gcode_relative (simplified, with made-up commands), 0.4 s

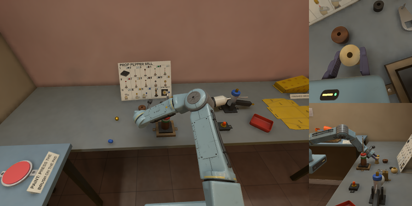R 705 192 54, 81 -17 -57, -19 -98 2, 45. Camera 24 181 738, 75 -3 -66, -5 -100 0

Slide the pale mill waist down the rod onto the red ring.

G91 G1 X-1.9 Y-1.9 Z27.9 A0.0 B0.0 C0.5 S34.9
